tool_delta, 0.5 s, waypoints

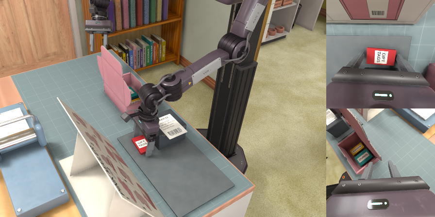R -253 669 1218, 0 78 -63, -100 3 4, 44. L -46 829 816, -14 99 -8, -48 0 88, 96. Base. Camera 1711, 2 63 78, 100 -4 0

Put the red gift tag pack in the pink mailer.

R500500500499500500500 L500500500500501499494 B500499500
